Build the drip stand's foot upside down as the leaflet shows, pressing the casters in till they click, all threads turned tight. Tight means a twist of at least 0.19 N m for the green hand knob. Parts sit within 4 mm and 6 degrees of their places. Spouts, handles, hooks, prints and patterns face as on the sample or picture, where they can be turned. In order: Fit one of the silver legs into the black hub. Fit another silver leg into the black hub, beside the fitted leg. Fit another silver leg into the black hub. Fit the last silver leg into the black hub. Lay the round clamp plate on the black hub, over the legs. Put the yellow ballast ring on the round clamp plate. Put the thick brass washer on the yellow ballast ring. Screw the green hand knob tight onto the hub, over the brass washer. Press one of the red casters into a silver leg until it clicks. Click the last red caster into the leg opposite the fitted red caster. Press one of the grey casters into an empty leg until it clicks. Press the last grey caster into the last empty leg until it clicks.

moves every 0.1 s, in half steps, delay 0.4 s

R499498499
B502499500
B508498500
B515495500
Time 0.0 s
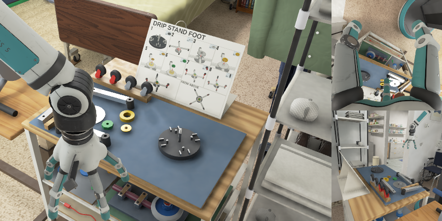C539 R464652378500600500439500579158t500410647i585472647m553573647r447573647l415472647e393516372

B523493500
B530490500
B537489500
B542487500
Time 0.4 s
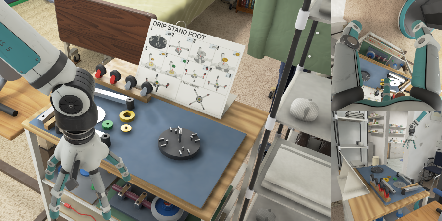C539 R467651379500600500439500579158t500410647i585472647m553573647r447573647l415472647e396516373

B546485500
B550484500
B552484500
B553484499
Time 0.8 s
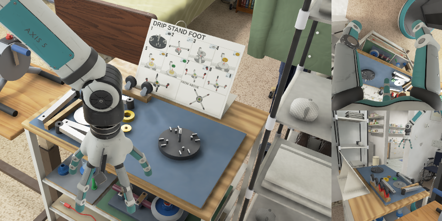C539 R484651385500600500439500579158t500410647i585472647m553573647r447573647l415472647e411516378

B553483499
B552484500
B549485500
B545486500
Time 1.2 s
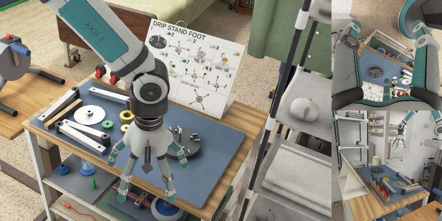C539 R504651392500600500439500579158t500410647i585472647m553573647r447573647l415472647e432516386

B541487500
B536489500
B530491500
B522493500
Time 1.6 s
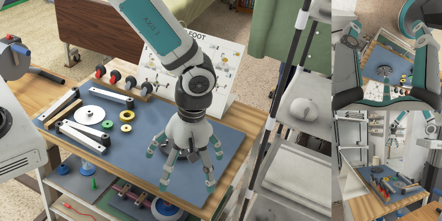C539 R527652401500600500439500579158t500410647i585472647m553573647r447573647l415472647e453516394

B515495500
B507497500
hold
hold
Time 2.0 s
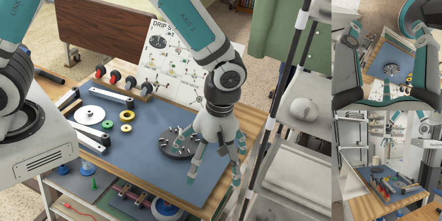C539 R538652404500600500439500579158t500410647i585472647m553573647r447573647l415472647e466516398

hold
hold
hold
hold
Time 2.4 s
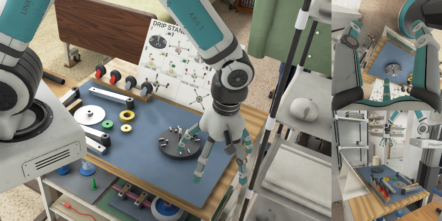C539 R539651405500600500439500580158t500410647i585472647m553573647r447573647l415472647e468516399

hold
hold
R499502499
R499512499e500514500
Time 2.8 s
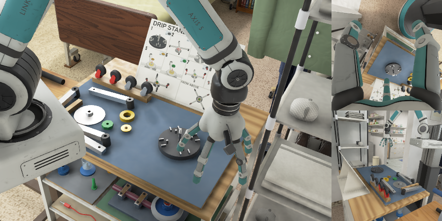C539 R539651405500600500439500579158t500410647i585472647m553573647r447573647l415472647e468516399

R499526499e497528500
R497536500e497540500
R499544499e503544500
R499552499e507546502
R499550499e506546500
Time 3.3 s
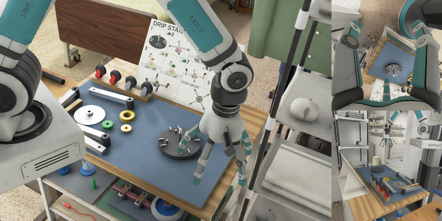C539 R539655405500600500439500579158t500410647i585472647m553573647r447573647l415472647e468519399

R499544499e500544500
R497540500e497542500
R497540500e500542500
R499540499e500542500
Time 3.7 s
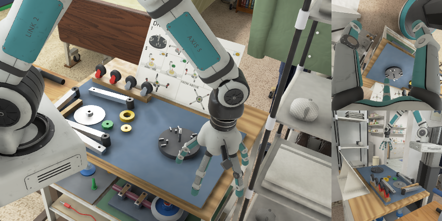C539 R539665405500600500439500579158t500410647i585472647m553573647r447573647l415472647e469529399

R499540499e500542500
R499540499e500542500
R499538499e499540499
R499538499e500542500
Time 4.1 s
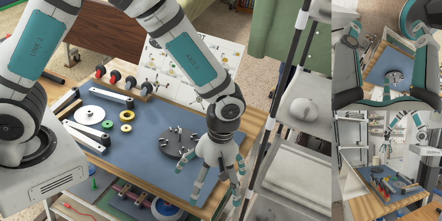C539 R539674405500600500439500579158t500410647i585472647m553573647r447573647l415472647e469538399

R499540499e500542500
R499540499e500542500
R499538499e497540500
R497530500e493538498
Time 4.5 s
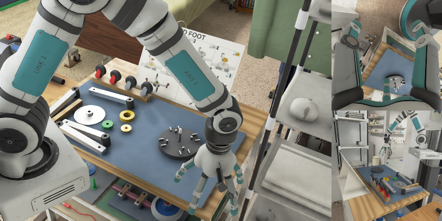C539 R539683405500600500439500579158t500410647i585472647m553573647r447573647l415472647e469547399

R496520498e492530500
R499508499
hold
hold
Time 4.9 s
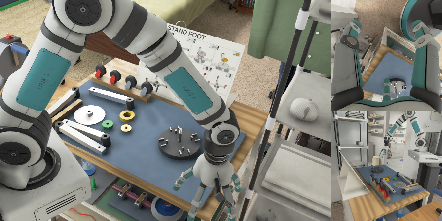C539 R539692405500600500439500579158t500410647i585472647m553573647r447573647l415472647e469556399

hold
hold
hold
Ri505499498l495499498
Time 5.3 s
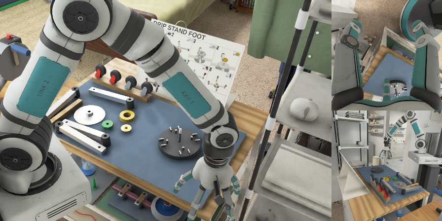C539 R539693405500600500439500579158t500410647i585472647m553573647r447573647l415472647e468557399

Ri513496493l487496493
Ri519494489l481494489
Ri518494488l482494488
Ri513496491l487496491
Ri509497493l491497493
Ri506498495l494498495
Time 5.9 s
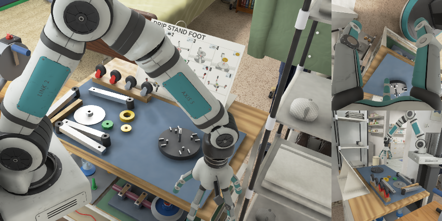C539 R539693405500600500439500579158t500410647i596469642m553573647r447573647l404469642e468557399

Ri505498496l495498496
R497498500t500502500m499499500r501499500
R491498505500504500500t500505500m497496500r503496500
R483498514500510500500t500508500m495493500r505493500
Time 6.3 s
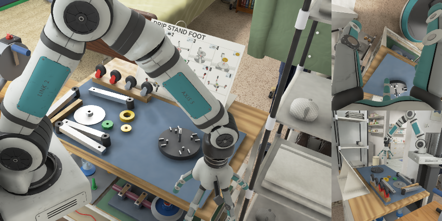C539 R539693405500600500439500579158t500410647i610464631m553573647r447573647l390464631e468557399

R461498534500522500500t500510500m494492500r506492500
R439500557499536501500t500510500m494491500r506491500
R419498578499548501500t500508500m494491500r506491500
R408498586500554503500t500506500m494491500r506491500
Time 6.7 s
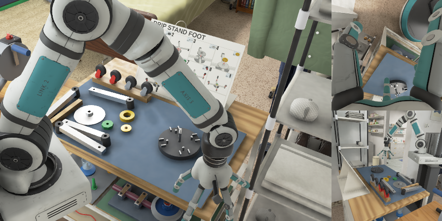C539 R537693407500600500444500583150t500417647i613463629m549567647r451567647l387463629e467557399

R403498590500556503500t500505500m494491500r506491500
R403500590501558504500t500506500m493491500r507491500
R403498590503558503500t500507500m493491500r507491500
R403498590503558503500t500508500m493491500r507491500
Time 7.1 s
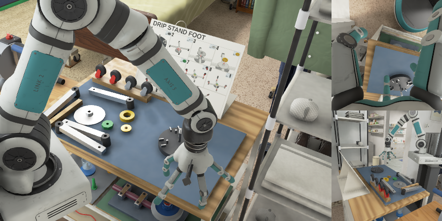C539 R520693424498600499476501597126t500427647i613463629m541557647r459557647l387463629e458553404

R403498590503558503500t500508500m493491500r507491500
R405498591503558503500t500508500m493491500r507491500
R405498591504556504500t500508500m493491500r507491500
R405500591504556504500t500508500m493490500r507490500
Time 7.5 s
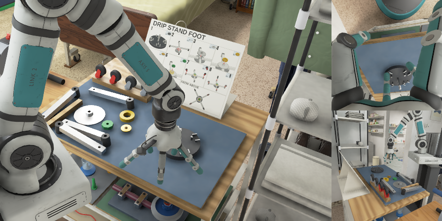C539 R499692444497600500519501598103t500435647i613463629m534546647r466546647l387463629e448551408

R403500590504558504500t500509500m493490500r507490500
R403498590504558504500t500510500m493490500r507490500
R405498591504558504500t500511500m493490500r507490500
R405498591504558504500t500511500m493490500r507490500
